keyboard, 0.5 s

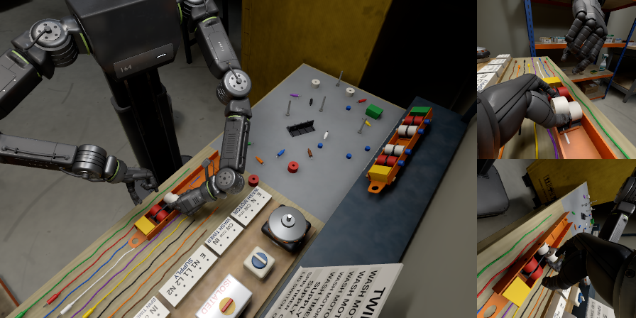R -261 778 465, 28 88 -40, 64 14 76, 30, tips 13 10 105, 12 68 105, 5 36 62, -9 34 56, -18 33 50. L -191 839 479, -60 71 36, 62 14 77, 19, tips 13 -17 104, 13 -59 105, 5 -38 53, -8 -35 48, -18 -34 43. Base. Camera 1748, 1 79 61, 100 -1 0

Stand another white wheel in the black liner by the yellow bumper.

R> x1 L> f13 w1 k8 q2 l10 x15 thumb 0 2 1 index 0 -2 1 ring 0 -1 -1
